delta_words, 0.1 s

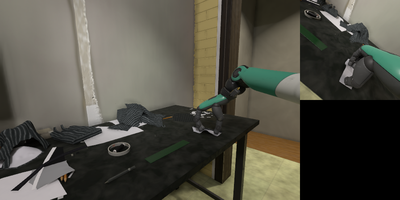R 255 265 656, 0 100 1, -77 -1 64, 46, tips 21 22 153, 30 89 155, 6 88 154. Camera 1036, -1 18 98, 100 4 0

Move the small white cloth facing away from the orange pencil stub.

R right 2 down 1 near 2 open 13t501493500i500508500m500509500
